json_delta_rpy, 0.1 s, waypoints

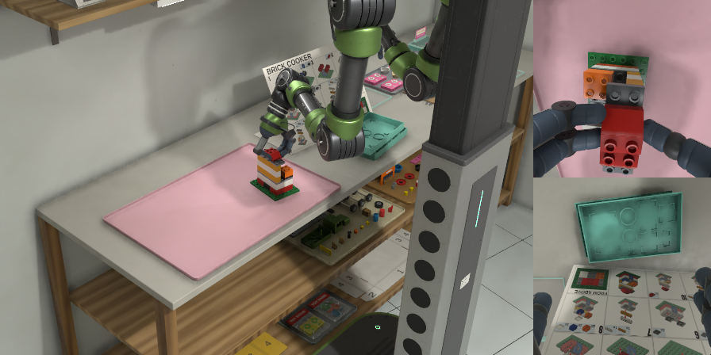R 464 -400 1058, 0 0 -100, -9 100 0, 126, tips 0 -75 146, 12 74 147, -12 74 147. L 443 86 904, -1 -5 -100, 18 98 -5, 26, tips 0 22 129, 12 -21 130, -12 -21 130. Base. Camera -833 1528 2034, 57 -63 -53, -74 -68 1

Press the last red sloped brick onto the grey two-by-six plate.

{"right": {"position": {"x": 0.3, "y": -0.2, "z": -0.1}, "rotation": {"roll": 0.4, "pitch": -0.5, "yaw": -0.4}, "index": {"index_x": 0.0, "index_y": -0.1, "index_z": 0.0}, "middle": {"middle_x": 0.0, "middle_y": -0.1, "middle_z": 0.0}}, "left": {"position": {"x": -1.2, "y": 0.2, "z": -9.8}, "rotation": {"roll": -0.1, "pitch": 0.1, "yaw": -0.1}, "grip": 0.09, "thumb": {"thumb_x": 0.0, "thumb_y": -12.3, "thumb_z": -5.0}, "index": {"index_x": 0.0, "index_y": 11.6, "index_z": -5.4}, "middle": {"middle_x": 0.0, "middle_y": 11.4, "middle_z": -4.9}}, "base": {"forward": -0.8, "left": 0.5, "turn_left": 0.0}}
